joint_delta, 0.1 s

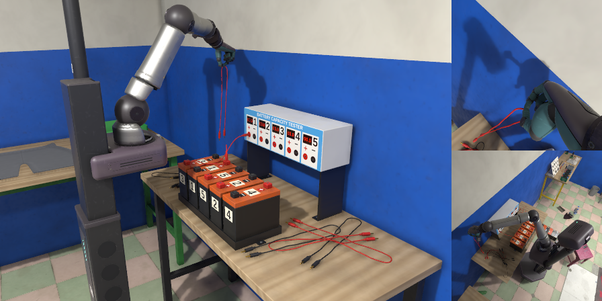R joints 1 34 50 72 128 -43 -139, 635 324 1326, 17 12 -98, 93 31 20, 0, tips 18 38 107, 20 51 108, 6 45 62, -10 43 56, -22 41 51. Torso joints 828. Base. Camera -305 -1214 1502, 49 81 -32, 85 -52 -2

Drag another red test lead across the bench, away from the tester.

R518503487466537424511500t501513492i502489493m500500500r500499500l500500500 B500500500
